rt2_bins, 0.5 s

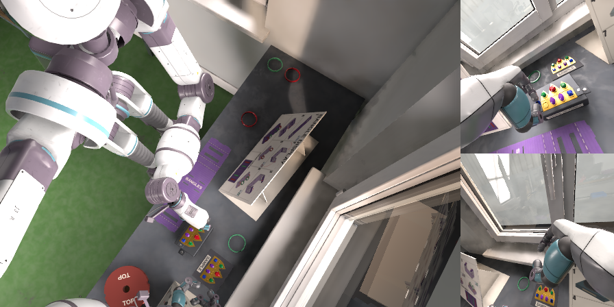R 461 -497 306, 19 68 -71, 97 -26 0, 12, tips 24 35 133, 26 81 135, 9 54 93. L 350 -303 66, 0 1 -100, -98 20 0, 0, tips 24 -43 133, 27 -70 136, 9 -55 84. Camera 513 -391 1420, -9 26 -96, 96 29 -1

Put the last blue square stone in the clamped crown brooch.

0 128 128 128 128 128 128 230 128 128 128 128 128 128 128 128 128 127 120 121 128 128 128 255 128 128 128 128 128 128 128 128 128
